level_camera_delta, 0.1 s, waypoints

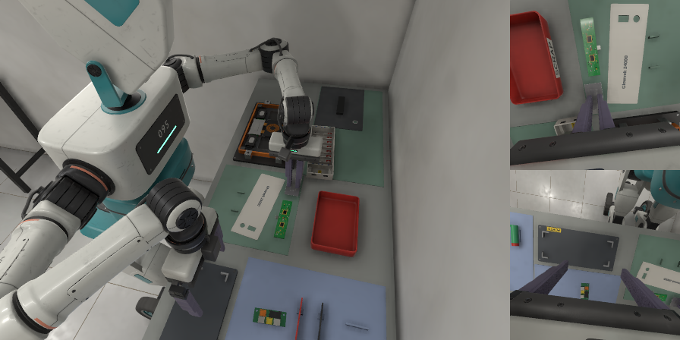R -137 612 255, 1 100 0, 25 0 97, 128. L 68 695 564, 0 100 0, -97 0 25, 13. Base. Camera 1519, -5 75 66, 100 6 0

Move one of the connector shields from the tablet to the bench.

R500500500 L500509501499501499487 B500500500
